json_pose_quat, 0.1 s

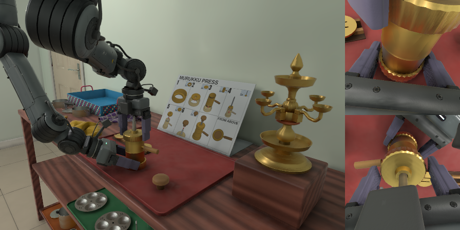R 203 -99 123, 0 0 -100, 0 100 0, 84. L 200 -96 28, 65 -64 -41, -70 -71 0, 73. Base. Camera -364 -581 401, 83 49 -28, 51 -86 1
{"right": {"position": [0.203, -0.099, 0.123], "rotation": [0.001, 0.000, 1.000, -0.001], "gripper": 0.084}, "left": {"position": [0.200, -0.096, 0.028], "rotation": [0.206, 0.778, -0.319, 0.501], "gripper": 0.073}, "base": [0.000, 0.000, 0.000]}

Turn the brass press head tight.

{"right": {"rotation": [0.000, -0.018, 1.000, -0.001]}, "left": {"position": [0.200, -0.097, 0.028], "rotation": [0.205, 0.779, -0.320, 0.499], "gripper": 0.063}}
